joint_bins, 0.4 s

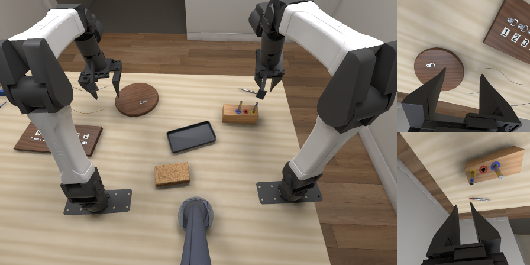R joints 14 8 87 76 106 27, 362 -252 155, 20 -24 -95, 25 95 -19, 28. L joints 0 28 73 82 90 3, 399 297 111, -5 0 -100, -5 100 0, 75. Camera -92 -4 631, 52 -3 -85, -5 -100 0

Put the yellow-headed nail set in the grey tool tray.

177 89 173 104 174 192 95 128 128 128 128 128 128 255
